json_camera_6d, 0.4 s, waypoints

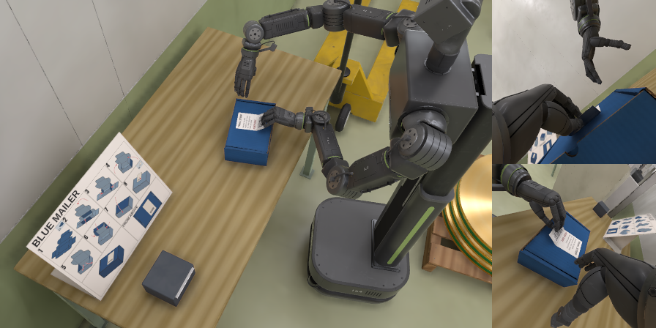R 13 -299 1628, 4 44 90, -33 86 -40, 81, tips 12 -12 102, 18 90 104, 4 91 104, -11 92 101, -24 89 85. L 69 -163 1583, -78 24 58, 61 52 60, 0, tips 12 -33 104, 18 -41 104, 4 -42 105, -11 -41 102, -23 -39 92. Base. Camera 1328, 1 -55 -83
{"right": {"position": [0.013, -0.299, 1.628], "rotation": [0.945, 0.277, -0.176, -0.326, 0.857, -0.400], "gripper": 0.081, "thumb": [0.012, -0.012, 0.102], "index": [0.018, 0.090, 0.104], "middle": [0.004, 0.091, 0.104], "ring": [-0.011, 0.092, 0.101], "little": [-0.024, 0.089, 0.085]}, "left": {"position": [0.069, -0.163, 1.583], "rotation": [0.161, -0.821, 0.548, 0.611, 0.520, 0.598], "gripper": 0.000, "thumb": [0.012, -0.033, 0.104], "index": [0.018, -0.041, 0.104], "middle": [0.004, -0.042, 0.105], "ring": [-0.011, -0.041, 0.102], "little": [-0.023, -0.039, 0.092]}, "base": [0.000, 0.000, 0.000]}

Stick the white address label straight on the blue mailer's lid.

{"right": {"position": [0.013, -0.298, 1.628], "rotation": [0.945, 0.276, -0.176, -0.325, 0.857, -0.399], "gripper": 0.081, "thumb": [0.012, -0.012, 0.102], "index": [0.018, 0.091, 0.103], "middle": [0.004, 0.091, 0.104], "ring": [-0.011, 0.093, 0.101], "little": [-0.024, 0.090, 0.085]}, "left": {"position": [0.067, -0.165, 1.579], "rotation": [0.178, -0.817, 0.548, 0.609, 0.529, 0.591], "gripper": 0.000, "thumb": [0.012, -0.044, 0.100], "index": [0.017, -0.035, 0.101], "middle": [0.004, -0.039, 0.104], "ring": [-0.010, -0.038, 0.100], "little": [-0.023, -0.039, 0.092]}, "base": [0.000, 0.000, 0.000]}
